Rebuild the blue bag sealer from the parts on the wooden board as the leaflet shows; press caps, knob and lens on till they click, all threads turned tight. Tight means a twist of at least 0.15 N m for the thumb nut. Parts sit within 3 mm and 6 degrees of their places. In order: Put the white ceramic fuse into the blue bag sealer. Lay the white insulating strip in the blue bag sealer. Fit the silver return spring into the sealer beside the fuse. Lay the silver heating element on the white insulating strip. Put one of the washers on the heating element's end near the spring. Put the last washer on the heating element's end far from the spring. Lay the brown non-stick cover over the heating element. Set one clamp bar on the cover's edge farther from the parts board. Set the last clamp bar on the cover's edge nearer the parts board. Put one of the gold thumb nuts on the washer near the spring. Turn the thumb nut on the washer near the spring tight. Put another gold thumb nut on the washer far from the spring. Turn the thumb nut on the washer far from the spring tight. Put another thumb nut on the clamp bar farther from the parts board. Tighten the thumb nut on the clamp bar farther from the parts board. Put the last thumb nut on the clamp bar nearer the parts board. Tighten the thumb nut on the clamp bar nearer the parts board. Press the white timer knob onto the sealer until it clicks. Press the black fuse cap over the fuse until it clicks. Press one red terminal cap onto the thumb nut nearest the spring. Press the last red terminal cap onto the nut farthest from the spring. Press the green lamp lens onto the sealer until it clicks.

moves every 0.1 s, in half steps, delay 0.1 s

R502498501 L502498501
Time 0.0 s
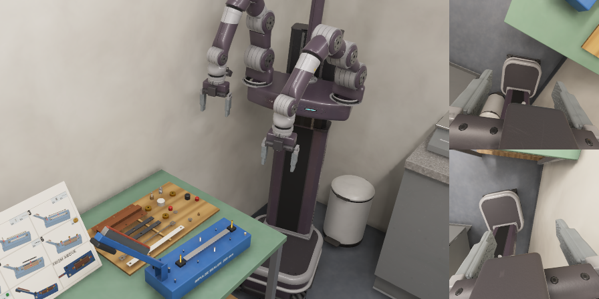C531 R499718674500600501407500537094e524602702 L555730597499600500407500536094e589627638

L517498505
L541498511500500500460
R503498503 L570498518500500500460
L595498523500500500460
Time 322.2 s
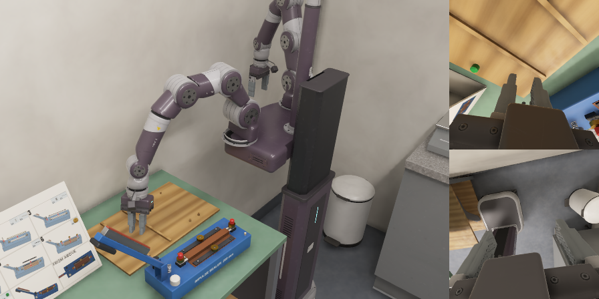C531 R547729751500600499562500578094e566613719 L432771549496598480596499474025e470659585

L396520485492530506500
L410518489493526504500
L436512492495520505500
L462506494497512503500
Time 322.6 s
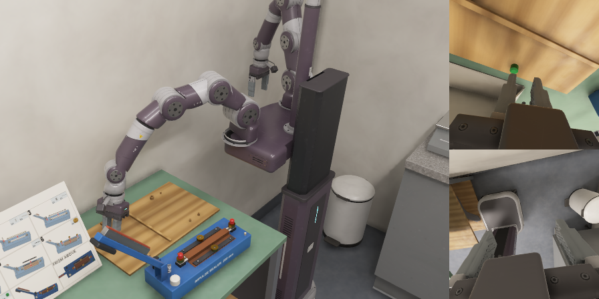C531 R546729751501600499562500578094e566613719 L414775547490597478590499456025e462669585

L484502498
L496498499499502502500
hold
hold
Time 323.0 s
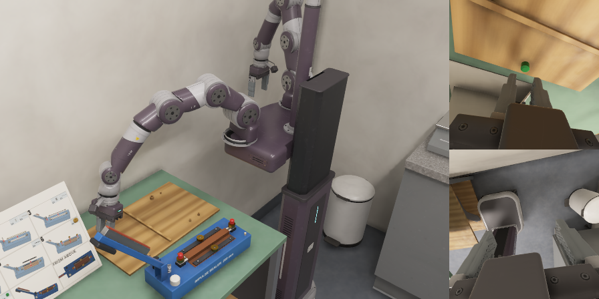C531 R547729751500600499562500578094e566613720 L412775546488597477589500454025e461671585

hold
hold
L504498501
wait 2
L504498501
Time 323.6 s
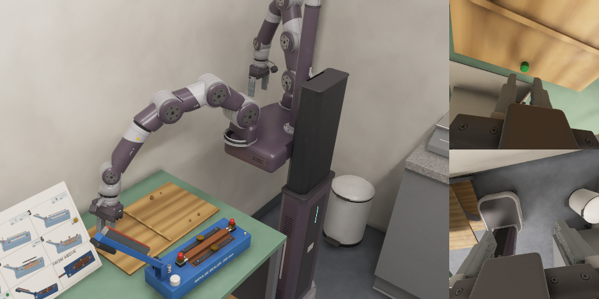C531 R547729751501600499562500578094e566613719 L412775546488597477589500454025e461671585

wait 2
L499512496
L496526493
L498534493
L499532498
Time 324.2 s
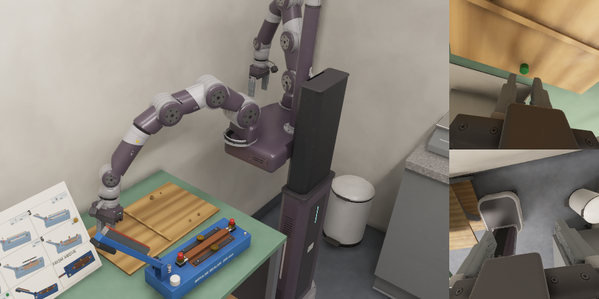C531 R547729751500600499562500578094e566613719 L411779545489597478589500454025e460675584

L500524500498500501500
L502516501
L502508501
hold
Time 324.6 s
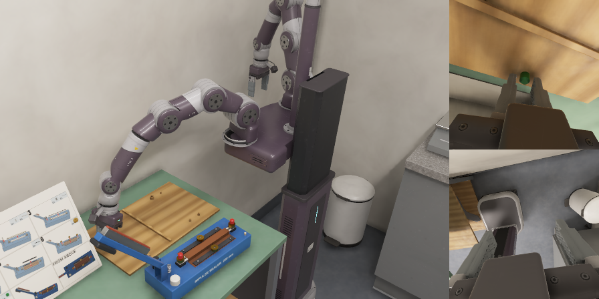C531 R547729751500600499562500578094e566613720 L411785545488597477589500454025e459679584

hold
L502496501500500500475
hold
hold
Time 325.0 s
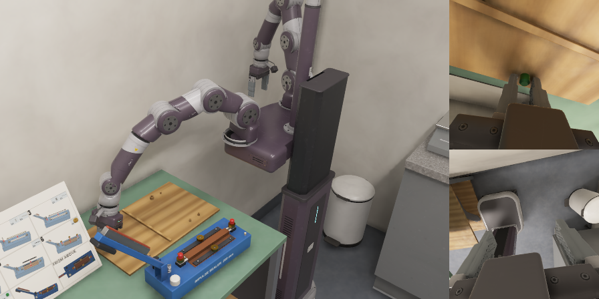C531 R547729751501600499562500578094e566613719 L411785545488597477589500454015e459679584

hold
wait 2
L512482501500496500500
L527466501500490500500
L553462502500480500500
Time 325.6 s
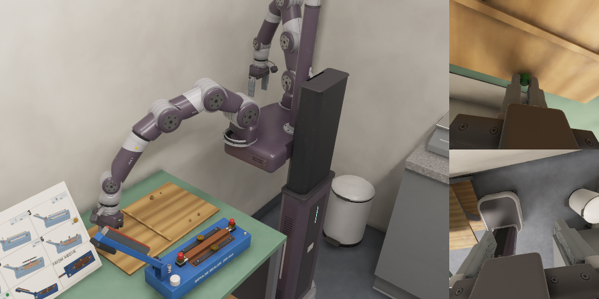C531 R546729751501600500562500578094e566613719 L412783545489596476590500456015e460678584

L578466504500470500500
L592472503500464500500e542452505
L597474502501462498500e544458505
L598476503501460498500e549460502
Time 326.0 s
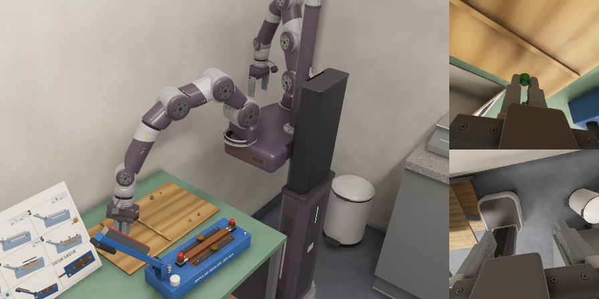C531 R547729751501600500562500578094e566613719 L428776546493596474597501476015e466667585

L598476503501460498500e546462506
L598476503501462498500e548466504
L600476503501460498500e550466507
L600476505501460498500e552470507
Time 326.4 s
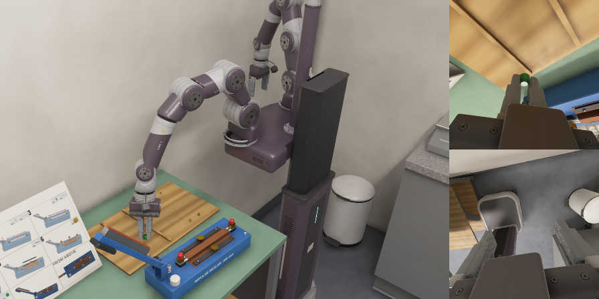C531 R547729751501600500562500578094e566613719 L448771546500597474600501503015e477659586

L600476505501460498500
L598478505501462498500
L596478504501462498500
L598478505501460498500
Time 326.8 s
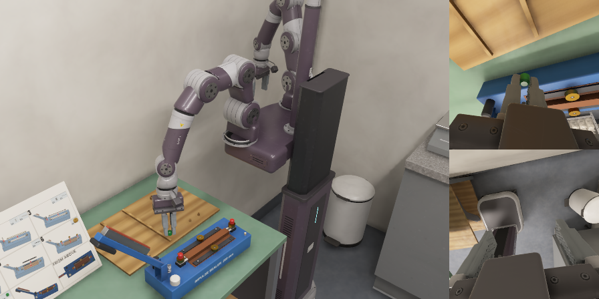C531 R547729751501600500562500578094e566613719 L468767547507597475595501531015e488653588

L600478505501460498500
L600480505501460498500
L602482506501460498500
L602486506501462498500
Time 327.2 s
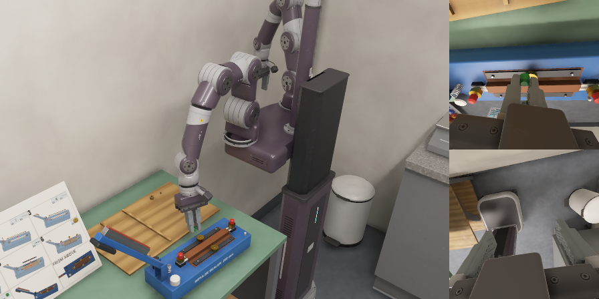C531 R547729751501600500562500578094e566613719 L488763548514597479583501556015e498647589

L603488508499462498500e545484501
Re497496503 L607490511499460498500e543480493
Re500498500 L611494519499460498500e546482491
L605502525501466498500e543490493
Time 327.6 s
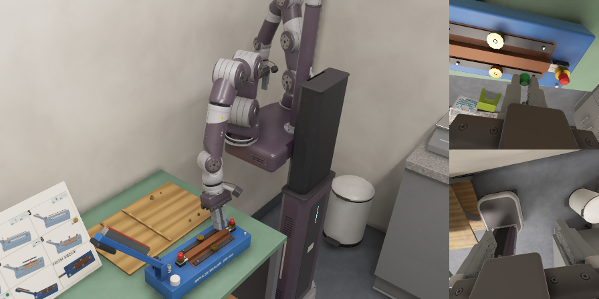C531 R547729751501600499562500578094e566613720 L510761550519597483564501577015e508643589

Re500498500 L592504528501470498500e540494496
L572504527501476498500e531500500
L548504521499484498500e520502503
L526502513
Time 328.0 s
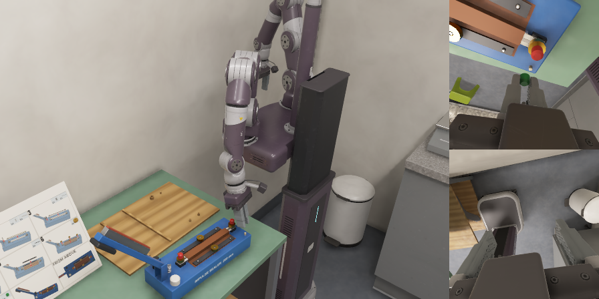C531 R547729751500600499562500578094e566613720 L527762556522597487548501588015e517641588

L509500504501496498500
hold
L500500500
hold
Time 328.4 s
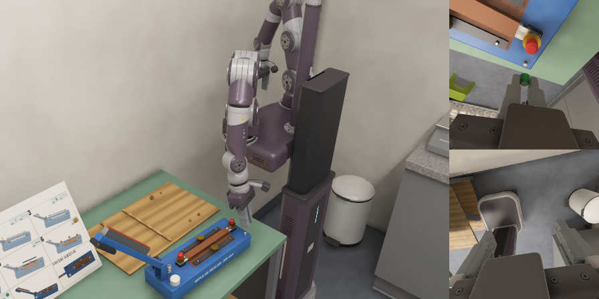C531 R547729751500600499562500578094e566613720 L529762557523597488545500589015e518641588

L500502500
L502512499500502500500
L502524499
L502526499
